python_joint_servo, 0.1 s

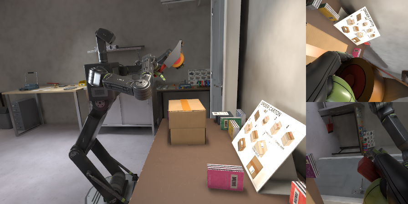R joints 74 30 -56 122 68 -66 -24, 435 36 378, 62 22 -75, -18 97 13, 96, tips 15 -36 106, 21 130 107, 4 130 108, -13 131 104, -31 125 83. L joints 87 41 -64 88 126 -53 96, 531 21 516, -24 -96 14, -64 26 72, 96, tips 16 10 123, 21 -113 120, 4 -108 125, -12 -105 122, -27 -99 105. Torso joints 466. Base. Camera 425 -1283 528, -6 97 -23, 100 4 -7
right.servo_j([1.296, 0.519, -0.972, 2.136, 1.182, -1.145, -0.427])
right.gripper.move(0.096)
right.move_thumb(0.015, -0.036, 0.106)
right.move_index(0.021, 0.130, 0.107)
right.move_middle(0.004, 0.130, 0.108)
right.move_ring(-0.013, 0.131, 0.104)
right.move_little(-0.031, 0.125, 0.083)
left.servo_j([1.518, 0.712, -1.117, 1.527, 2.194, -0.929, 1.679])
left.gripper.move(0.096)
left.move_thumb(0.016, 0.010, 0.123)
left.move_index(0.021, -0.113, 0.120)
left.move_middle(0.004, -0.108, 0.125)
left.move_ring(-0.012, -0.105, 0.122)
left.move_little(-0.027, -0.099, 0.105)
torso.move(0.466)
base.move(0.000, 0.000, 0.000)

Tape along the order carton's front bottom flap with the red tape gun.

right.servo_j([1.291, 0.520, -0.974, 2.136, 1.176, -1.141, -0.429])
right.move_little(-0.031, 0.125, 0.084)
left.servo_j([1.520, 0.712, -1.117, 1.528, 2.195, -0.929, 1.682])
left.gripper.move(0.090)
left.move_thumb(0.013, -0.022, 0.124)
left.move_index(0.018, -0.074, 0.128)
left.move_middle(0.005, -0.084, 0.125)
left.move_ring(-0.011, -0.096, 0.124)
left.move_little(-0.025, -0.096, 0.107)
